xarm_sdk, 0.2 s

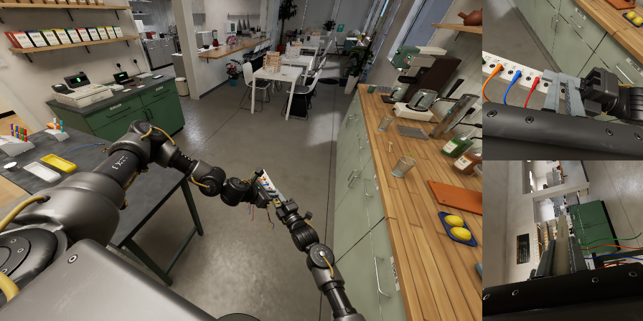R 616 82 118, 71 70 1, 1 1 -100, 19. L 574 86 168, 64 -55 -53, -64 -77 2, 10. Head 24 41. Camera 128 35 727, 69 31 -66, 41 -91 0
right.set_servo_cartesian([616.5, 82.1, 118.5, -89.6, 0.0, -45.4])
right.set_gripper_position(150)
left.set_servo_cartesian([573.6, 85.9, 168.0, 177.3, -57.9, -37.5])
left.set_gripper_position(78)
head.move(24.1, 41.3)

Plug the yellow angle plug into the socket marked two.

right.set_servo_cartesian([616.3, 81.2, 119.2, -89.0, 0.2, -45.0])
right.set_gripper_position(0)
left.set_servo_cartesian([559.8, 72.8, 161.4, 178.8, -59.9, -45.2])
